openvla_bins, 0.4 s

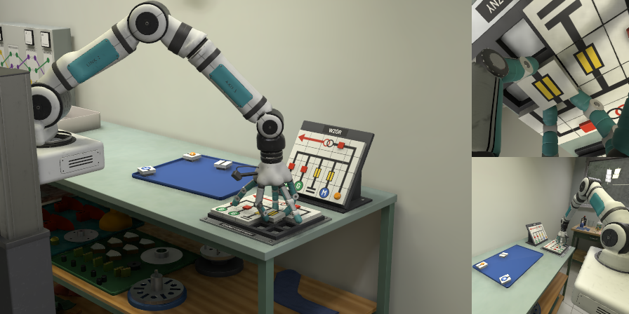R 104 151 1932, 5 95 30, 68 -25 68, 49, tips 0 -34 147, 111 -36 130, 18 26 146, -19 26 146, -117 -38 125. Base. Camera 1574, -1 -96 -27

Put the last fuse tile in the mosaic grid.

129 128 128 128 128 128 81 128 123 129 128 128 128 132 133 130 126 134 130 128 128 128 128 128 128
